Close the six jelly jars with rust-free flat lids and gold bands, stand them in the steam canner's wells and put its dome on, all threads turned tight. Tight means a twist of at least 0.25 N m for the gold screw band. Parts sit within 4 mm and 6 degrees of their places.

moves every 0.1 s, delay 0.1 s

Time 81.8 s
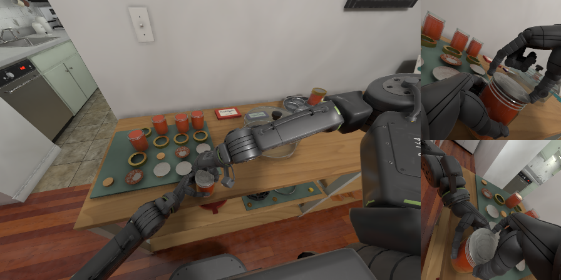C545 R496604313500600500408500540043t512501604i512577605m505537556r492535550l482534545e589536311 L495618313594529519520500402063t512499605i518424605m503423605r490423602l476427592e409620227 E489545

Rt500499500i500501500
hold
Rt500498500i499502500
Rt500498500i499502500
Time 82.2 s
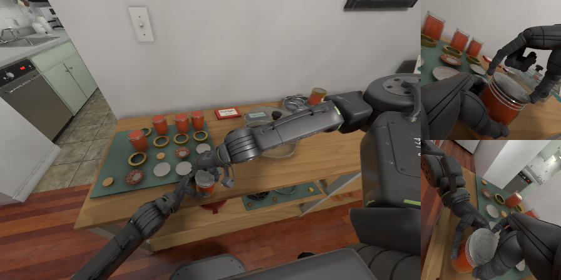C545 R496604313500600500408500540048t512498604i512580605m505537556r492535550l482534545e589536311 L495618313594529519520500402063t512499605i518424605m503423605r490423602l476427592e409620227 E489545

Rt500495500i500506500m500500501r500500501l500500501
Rt501491499i501510499m500500503r500499502
Rm500500505r500498503l500500502
hold
Rm500500503r500500502
Rl500500501
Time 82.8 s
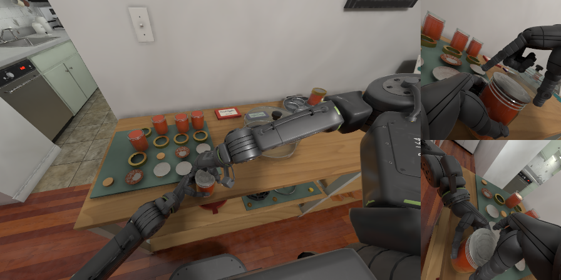C545 R496604313500600500408500540061t513489603i513589604m505536561r492533553l482534547e589536311 L495618313594529519520500402063t512499605i518424605m503423605r490423602l476427592e409620227 E489545

Rm500500501r500500501l500500501
Rr500501502l500499503
hold
Rl501499502
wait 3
Lt502464495i499520499m501510500r499505500
hold
hold
R500499499
R499496500
